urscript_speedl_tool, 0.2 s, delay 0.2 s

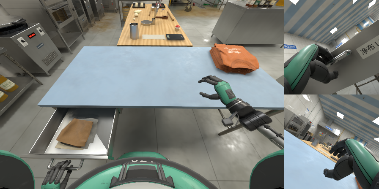R 312 371 329, -32 62 72, -18 -78 59, 49, tips 15 15 124, 21 79 126, 4 79 126, -12 80 122, -28 82 109. L -378 614 5, 1 42 91, 1 91 -42, 28, tips 15 -26 124, 21 -69 125, 4 -69 125, -13 -69 121, -27 -71 109. Base. Head 0 48. Camera 1335, 0 79 61, 100 0 0

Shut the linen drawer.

speedl(in_tool([0.000, 0.000, 0.000, 0.00, 0.00, 0.00]), a=5) # right
rq_move(125) # right
set_thumb([0.000, 0.000, 0.000]) # right
set_index([0.000, 0.000, 0.000]) # right
set_middle([0.000, 0.000, 0.000]) # right
set_ring([0.000, 0.000, 0.000]) # right
set_little([0.000, 0.000, 0.000]) # right
speedl(in_tool([0.000, 0.000, 0.000, 0.00, 0.00, 0.00]), a=5) # left
rq_move(216) # left
set_thumb([0.000, -0.012, 0.000]) # left
set_index([0.000, 0.017, 0.000]) # left
set_middle([0.000, 0.016, 0.000]) # left
set_ring([0.000, 0.016, 0.000]) # left
set_little([0.000, 0.016, 0.000]) # left
set_base([0.000, 0.000, 0.00])
set_head([0.00, 0.00])
